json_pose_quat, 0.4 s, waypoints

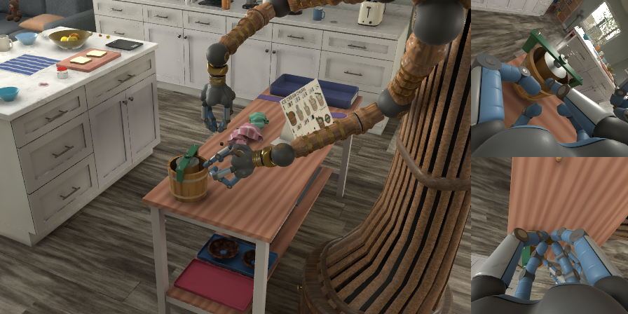R 653 -196 868, 0 0 -100, -61 79 0, 15, tips 0 -17 179, 17 0 179, 0 18 179, -17 0 178. L 682 -43 786, 92 -25 -31, 30 -8 95, 15, tips 0 1 179, 34 0 132, 0 -34 132, -34 0 132. Base. Camera 615 1502 1714, -2 -87 -50, -100 1 2
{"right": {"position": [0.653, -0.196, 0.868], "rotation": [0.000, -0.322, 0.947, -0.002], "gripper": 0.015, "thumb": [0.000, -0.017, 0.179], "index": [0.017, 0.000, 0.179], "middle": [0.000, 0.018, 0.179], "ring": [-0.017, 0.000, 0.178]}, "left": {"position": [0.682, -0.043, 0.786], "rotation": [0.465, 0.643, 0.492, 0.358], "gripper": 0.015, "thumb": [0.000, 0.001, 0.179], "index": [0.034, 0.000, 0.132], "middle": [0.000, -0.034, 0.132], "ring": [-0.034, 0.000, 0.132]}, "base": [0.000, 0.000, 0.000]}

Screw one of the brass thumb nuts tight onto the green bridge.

{"right": {"position": [0.696, -0.132, 0.900], "rotation": [-0.001, -0.591, 0.807, -0.001], "gripper": 0.000, "thumb": [0.000, -0.010, 0.174], "index": [0.006, 0.000, 0.173], "middle": [0.000, 0.006, 0.173], "ring": [-0.008, 0.000, 0.173]}, "left": {"position": [0.683, -0.043, 0.785], "rotation": [0.463, 0.645, 0.493, 0.356], "gripper": 0.014, "thumb": [0.000, -0.001, 0.178], "index": [0.034, 0.000, 0.133], "middle": [0.000, -0.035, 0.132]}, "base": [0.000, -0.001, 0.000]}
